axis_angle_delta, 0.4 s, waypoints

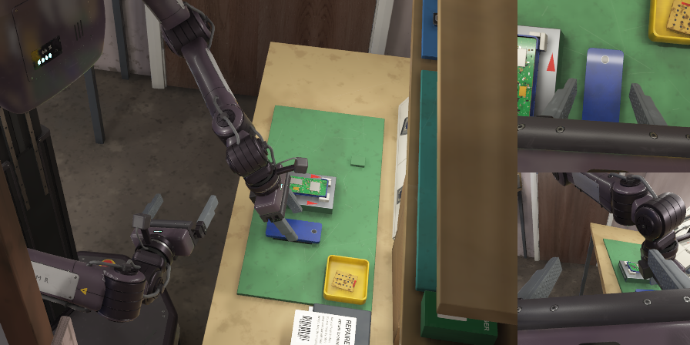R 381 25 176, -28 96 -7, 90 29 32, 110. L 524 203 45, 44 22 -87, 45 -89 0, 66. Base. Camera 1054 -736 1369, -37 56 -74, 82 58 3

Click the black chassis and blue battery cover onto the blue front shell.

right position: 0.0 0.0 0.0
left position: 0.2 0.0 -1.9
base: 0.0 0.0 0.0
